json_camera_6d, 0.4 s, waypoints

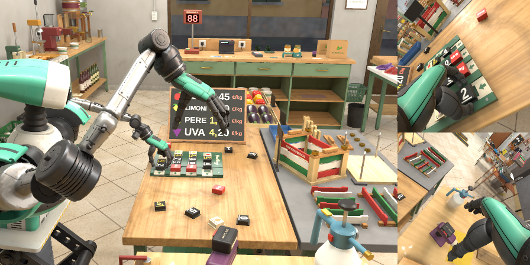R 1 -17 948, -2 94 35, 100 2 -1, 96, tips 15 -12 123, 21 106 124, 4 106 125, -13 107 122, -28 104 102. L -173 142 1740, -1 93 36, -100 -3 3, 45, tips 15 -18 124, 23 -79 125, 6 -76 125, -10 -43 56, -22 -42 51. Base. Camera 775, 2 -94 -35
{"right": {"position": [0.001, -0.017, 0.948], "rotation": [0.015, -0.346, 0.938, 1.000, 0.023, -0.008], "gripper": 0.096, "thumb": [0.015, -0.012, 0.123], "index": [0.021, 0.106, 0.124], "middle": [0.004, 0.106, 0.125], "ring": [-0.013, 0.107, 0.122], "little": [-0.028, 0.104, 0.102]}, "left": {"position": [-0.173, 0.142, 1.740], "rotation": [-0.038, 0.364, -0.931, -0.999, -0.028, 0.030], "gripper": 0.045, "thumb": [0.015, -0.018, 0.124], "index": [0.023, -0.079, 0.125], "middle": [0.006, -0.076, 0.125], "ring": [-0.010, -0.043, 0.056], "little": [-0.022, -0.042, 0.051]}, "base": [0.000, 0.000, 0.000]}

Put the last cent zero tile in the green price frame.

{"right": {"position": [0.001, -0.017, 0.948], "rotation": [0.015, -0.346, 0.938, 1.000, 0.022, -0.008], "gripper": 0.096, "thumb": [0.015, -0.012, 0.123], "index": [0.021, 0.106, 0.124], "middle": [0.004, 0.106, 0.125], "ring": [-0.013, 0.107, 0.122], "little": [-0.028, 0.104, 0.102]}, "left": {"position": [-0.144, 0.109, 1.691], "rotation": [-0.047, 0.364, -0.930, -0.999, -0.030, 0.039], "gripper": 0.049, "thumb": [0.015, -0.015, 0.124], "index": [0.024, -0.079, 0.125], "middle": [0.006, -0.079, 0.125], "ring": [-0.010, -0.041, 0.062], "little": [-0.021, -0.039, 0.057]}, "base": [0.000, 0.000, 0.000]}
